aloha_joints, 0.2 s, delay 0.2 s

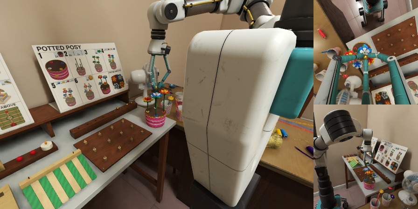R joints 139 50 -121 132 115 -77 25, 443 -187 231, 0 0 -100, 69 72 0, 12, tips 0 -13 200, 10 7 201, -10 7 201. Torso joints 328. Base. Camera -33 245 459, 65 -61 -45, -66 -75 4
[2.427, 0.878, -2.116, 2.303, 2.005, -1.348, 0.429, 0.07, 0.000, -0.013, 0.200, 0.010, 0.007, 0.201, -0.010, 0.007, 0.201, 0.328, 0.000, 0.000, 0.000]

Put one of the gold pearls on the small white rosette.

[2.399, 0.896, -2.138, 2.336, 1.953, -1.324, 0.448, 0.00, 0.000, -0.010, 0.199, 0.003, 0.003, 0.198, -0.004, 0.004, 0.199, 0.328, 0.000, 0.000, 0.000]
